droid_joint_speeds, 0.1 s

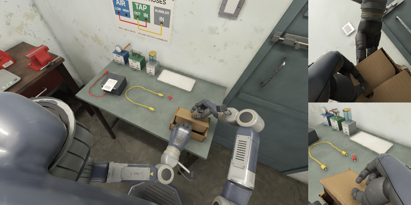R joints -15 18 10 87 41 -77 -5, 483 10 131, -25 58 -78, 91 41 0, 3, tips 15 35 123, 16 62 125, 7 44 75, -10 41 66, -22 39 59. L joints -75 -14 11 86 -101 -63 112, 420 10 99, 84 -4 -55, -54 3 -84, 0, tips 15 -41 123, 17 -55 124, 6 -44 68, -10 -40 59, -21 -40 54. Torso joints 695. Base. Head 26 55. Camera 97 31 706, 52 25 -82, 44 -90 0

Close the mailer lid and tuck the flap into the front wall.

[-0.02, -0.08, -0.01, 0.02, 0.02, 0.06, -0.02, 0.88, -0.001, -0.014, -0.001, 0.000, 0.000, 0.000, 0.000, 0.000, 0.000, 0.000, 0.000, 0.000, 0.000, 0.000, 0.000, -0.10, -0.26, -0.54, 0.18, 0.12, -0.64, -0.05, 1.00, 0.009, -0.030, -0.011, 0.005, 0.025, -0.012, 0.000, 0.000, 0.000, -0.010, 0.002, 0.011, -0.002, 0.004, 0.013, 0.000, 0.000, 0.000, 0.00, 0.00, 0.00]
